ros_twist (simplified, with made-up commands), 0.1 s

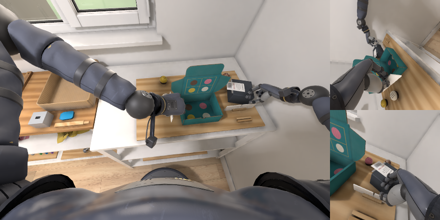R 500 -444 97, 3 33 -94, 99 9 7, 14, tips 15 34 124, 24 64 125, 6 62 125, -10 40 65, -21 39 59. L 386 -33 183, 46 6 -88, -11 99 1, 0, tips 15 -39 124, 23 -52 125, 7 -53 125, -10 -42 56, -22 -42 51. Base. Camera 118 -1 637, 51 0 -86, -1 -100 0

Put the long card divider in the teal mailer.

right_twist: {linear: {x: -0.007, y: 0.083, z: 0.064}, angular: {x: -0.42, y: -0.12, z: -0.01}}
right_gripper: {position: 0.018}
right_thumb: {thumb_x: 0.000, thumb_y: 0.000, thumb_z: 0.000}
right_index: {index_x: 0.000, index_y: 0.000, index_z: 0.000}
right_middle: {middle_x: 0.000, middle_y: 0.000, middle_z: 0.000}
right_ring: {ring_x: 0.000, ring_y: 0.000, ring_z: 0.000}
right_little: {little_x: 0.000, little_y: 0.000, little_z: 0.000}
left_twist: {linear: {x: 0.000, y: 0.000, z: 0.000}, angular: {x: 0.00, y: 0.00, z: 0.00}}
left_gripper: {position: 0.000}
left_thumb: {thumb_x: 0.000, thumb_y: 0.000, thumb_z: 0.000}
left_index: {index_x: 0.000, index_y: 0.000, index_z: 0.000}
left_middle: {middle_x: 0.000, middle_y: 0.000, middle_z: 0.000}
left_ring: {ring_x: 0.000, ring_y: 0.000, ring_z: 0.000}
left_little: {little_x: 0.000, little_y: 0.000, little_z: 0.000}
cmd_vel: {linear: {x: 0.004, y: 0.000}, angular: {z: 0.00}}
